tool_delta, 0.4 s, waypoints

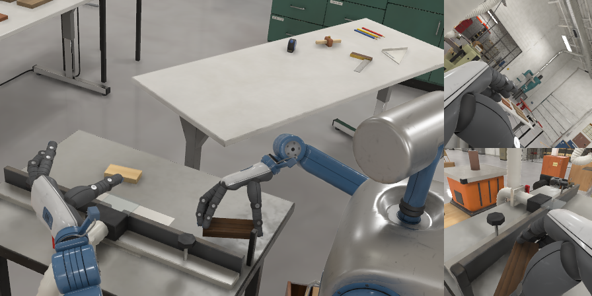R 126 1091 1359, -10 84 -53, -99 -10 3, 136, tips 21 -11 177, 30 140 179, 5 155 177, -19 154 171, -40 144 147. L -239 776 1142, 31 -4 95, 93 22 -29, 136, tips 21 15 175, 30 -148 177, 6 -149 178, -18 -150 173, -40 -147 146. Camera 2075, 5 52 85, 100 -9 0

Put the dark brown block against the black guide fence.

R498549509482496527485t497524504i498499501m503483502r502489503l500500500 L500500500500500500500
